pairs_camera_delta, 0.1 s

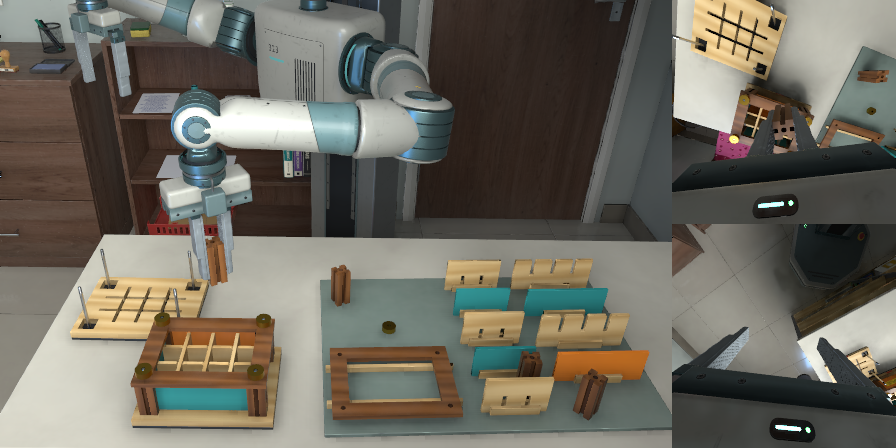R -516 -317 1437, -1 85 53, 77 34 -53, 128. L -197 71 1047, 0 85 53, 88 -25 41, 28. Base. Camera 801, 1 -85 -52

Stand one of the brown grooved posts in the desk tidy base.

R: position x=+0 y=+0 z=+0 rotation rx=-0.1 ry=+0.0 rz=+0.0 | L: position x=-67 y=-8 z=+11 rotation rx=-0.3 ry=+7.0 rz=+4.8 grip=-28 | base forward=+0 left=+0 turn_left=+0.0
